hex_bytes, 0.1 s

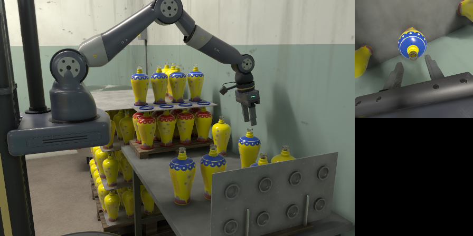R 280 288 1153, 18 98 5, -23 0 97, 48. Base. Camera 504, 0 23 97, 100 1 0

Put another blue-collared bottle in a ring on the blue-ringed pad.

8008008008008008008F6800800800
